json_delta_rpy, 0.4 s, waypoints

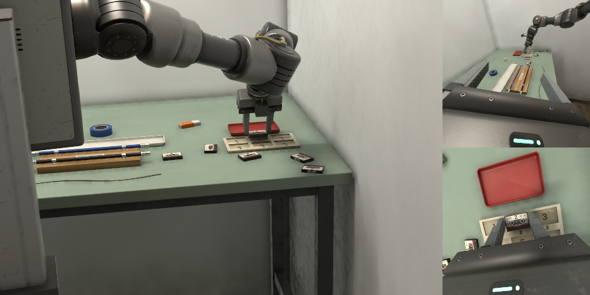R 552 -657 35, 41 -5 -91, -13 -99 0, 49. L 502 52 227, 18 -98 -7, -93 -15 -34, 110. Camera -1234 -122 631, 92 -22 -33, -25 -97 -4

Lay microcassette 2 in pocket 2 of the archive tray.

{"right": {"position": {"x": -1.9, "y": -1.9, "z": -1.8}, "grip": 0.35}, "left": {"position": {"x": 0.0, "y": 0.0, "z": 0.1}}}
